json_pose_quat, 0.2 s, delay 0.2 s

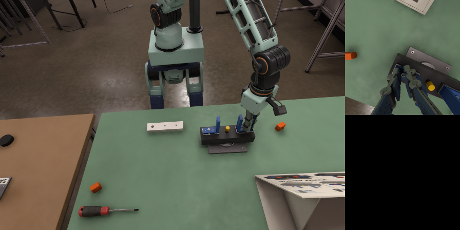R 504 288 103, 0 0 -100, 64 -76 0, 10. Base. Camera 925 68 705, -63 -8 -77, 0 99 -10
{"arm": {"position": [0.504, 0.288, 0.103], "rotation": [0.001, -0.939, -0.343, -0.002], "gripper": 0.010}, "base": [0.000, 0.000, 0.000]}

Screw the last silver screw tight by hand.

{"arm": {"position": [0.502, 0.291, 0.104], "rotation": [0.001, -0.847, -0.532, -0.001], "gripper": 0.025}}
